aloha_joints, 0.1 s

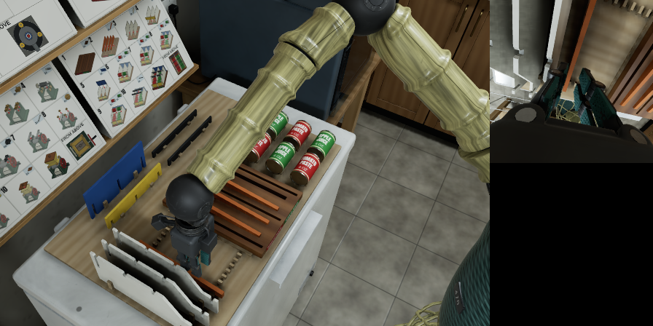R joints 129 17 43 99 -51 -59 78, 745 -21 962, 0 -1 -100, -39 -92 1, 22. Torso joints 576. Camera 600 485 1884, 6 -66 -75, -99 -14 4
[2.260, 0.291, 0.758, 1.723, -0.892, -1.027, 1.354, 0.20, 0.576]

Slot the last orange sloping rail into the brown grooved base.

[2.252, 0.290, 0.753, 1.729, -0.903, -1.011, 1.360, 0.20, 0.578]
